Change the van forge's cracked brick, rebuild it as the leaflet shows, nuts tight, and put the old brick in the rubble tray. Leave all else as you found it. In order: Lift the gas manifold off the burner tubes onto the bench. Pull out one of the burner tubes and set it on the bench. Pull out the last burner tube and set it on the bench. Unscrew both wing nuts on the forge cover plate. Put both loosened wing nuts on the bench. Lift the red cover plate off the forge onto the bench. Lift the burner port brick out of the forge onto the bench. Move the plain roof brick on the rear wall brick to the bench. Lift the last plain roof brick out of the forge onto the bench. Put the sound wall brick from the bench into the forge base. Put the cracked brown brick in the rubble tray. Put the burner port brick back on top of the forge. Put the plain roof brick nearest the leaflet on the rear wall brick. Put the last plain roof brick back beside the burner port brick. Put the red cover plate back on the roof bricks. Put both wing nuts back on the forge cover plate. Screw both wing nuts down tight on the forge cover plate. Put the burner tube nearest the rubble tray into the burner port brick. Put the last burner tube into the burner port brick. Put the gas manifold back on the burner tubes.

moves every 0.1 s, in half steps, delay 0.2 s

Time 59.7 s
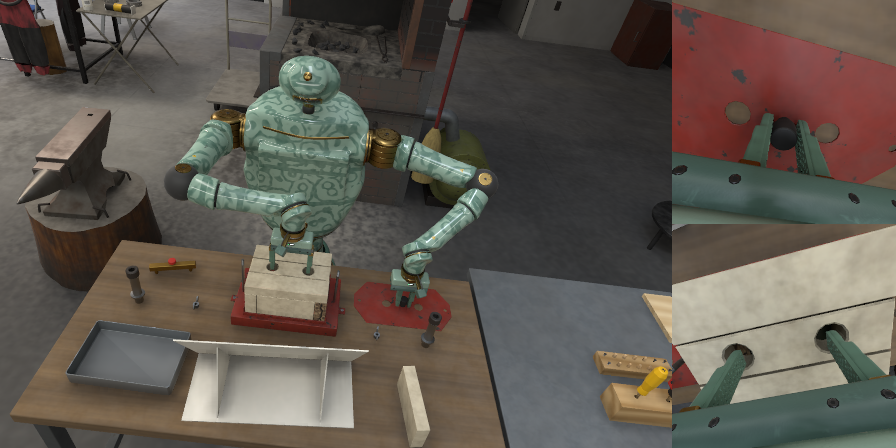C539 R489743484500600500400500507092e417678491 L579779491499600499400499505025e625686532

hold
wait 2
L500492500500500500500
hold
hold
R498498502
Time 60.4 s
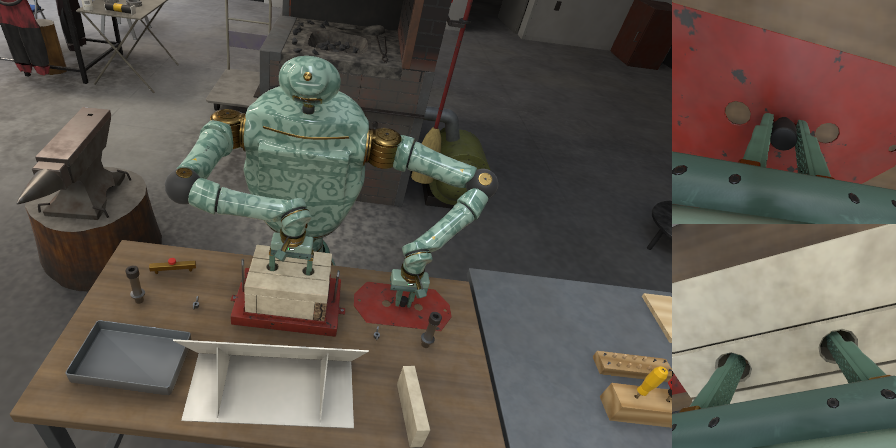C539 R489747484500600499400500507092e418682491 L579779491499600499400499505025e625687532

L498492502
R498500502500500500460 L498498502500500500540
R498500502500500500460 L498498502500500500540
R500500502500500498460 L500500502500500500538
R500500500500500500490
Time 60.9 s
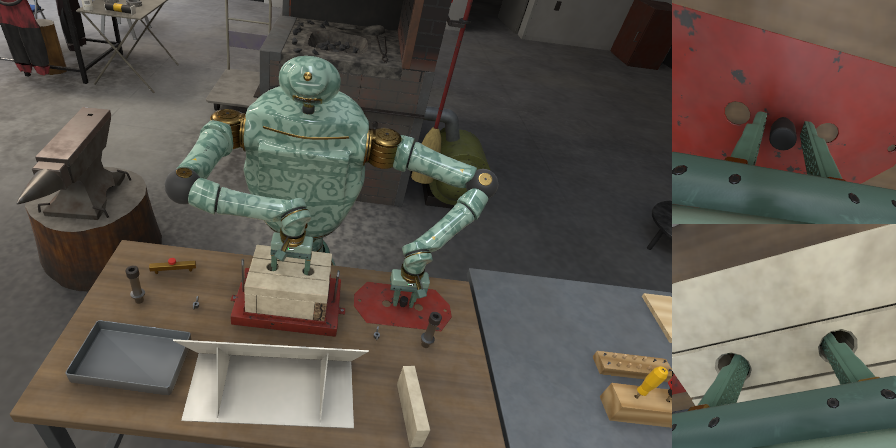C539 R489747484500600499400500507078e418681491 L579779491499600499400499505055e625686532

R500500500500500500490
R500500500500500498490
L500494502
L498472502502502498500
R500496500 L494446500502504498500
R500486502 L482418497500508500500
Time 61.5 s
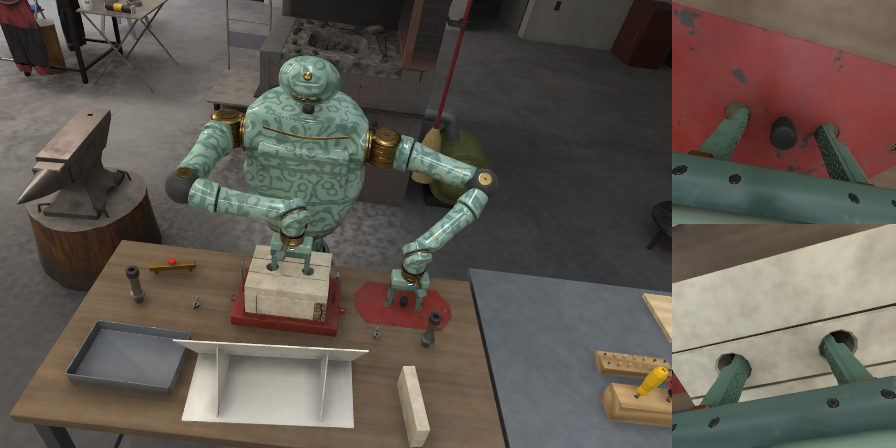C539 R488747484500600499400500507078e417681491 L579779491499600499400499505078e625686532

R500470502 L470402494500516500500
R498448500500500500500 L453396489500526500500
R494432498 L441404483502532500500
R475426491 L433420480502536500500
R451432485 L429434480500540500500e468464436
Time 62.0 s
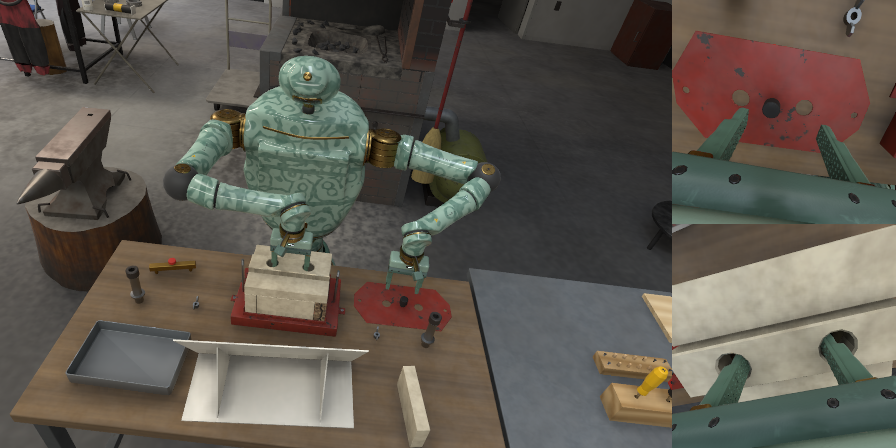C539 R488741484500600499400500507078e417677491 L573758490500600499401500517078e626682533

R424444476 L427444482500540500500e460464432
R406458470 L429452482500540498500
R396470466e416500535 L429462480502540500500
R394482466 L429466480500540500500
R394494466 L431470482500538500500
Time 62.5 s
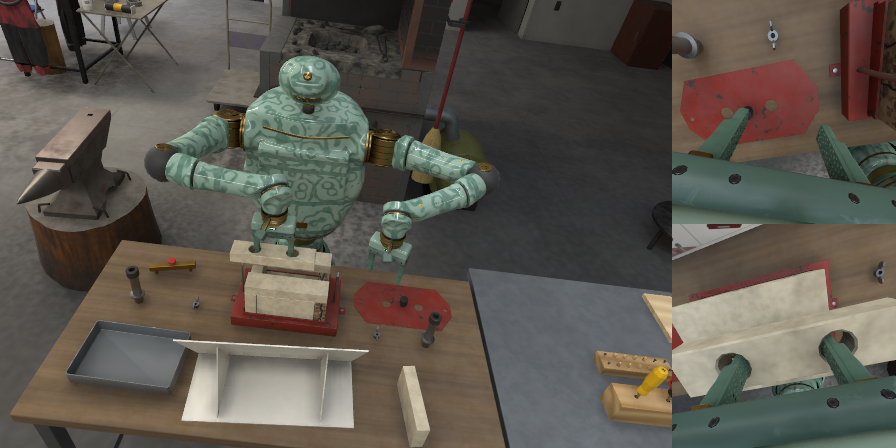C539 R474726479501600499400501507078e403668496 L555741485500600499413500550078e618673517

R392502464500500502500 L431474482500540500500
R394510464 L431480482500540500500
R396520466 L431482482500538500500
R398532468 L431484482500538502500
R402542470500500500500 L431488482500540502500
